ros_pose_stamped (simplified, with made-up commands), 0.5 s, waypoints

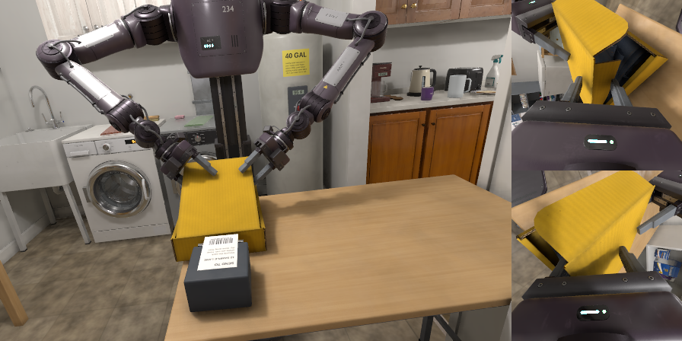R 379 -98 125, 17 68 -71, 30 66 69, 83. L 385 37 131, 21 -79 -58, -31 51 -80, 53. Base. Camera 1169 -1 436, -93 7 -35, 10 99 -8
right_pose: {position: {x: 0.3785, y: -0.0978, z: 0.1247}, orientation: {x: 0.172, y: 0.910, z: 0.377, w: 0.021}}
right_gripper: {position: 0.0832}
left_pose: {position: {x: 0.3854, y: 0.0368, z: 0.1312}, orientation: {x: -0.190, y: 0.869, z: -0.457, w: 0.020}}
left_gripper: {position: 0.0534}
base: {forward: 0.0000, left: 0.0000, turn_left: 0.000}

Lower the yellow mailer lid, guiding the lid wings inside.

right_pose: {position: {x: 0.3793, y: -0.0969, z: 0.1243}, orientation: {x: 0.172, y: 0.910, z: 0.376, w: 0.020}}
right_gripper: {position: 0.0828}
left_pose: {position: {x: 0.3812, y: 0.0723, z: 0.1407}, orientation: {x: -0.191, y: 0.868, z: -0.458, w: 0.018}}
left_gripper: {position: 0.0531}
base: {forward: 0.0000, left: -0.0002, turn_left: 0.000}
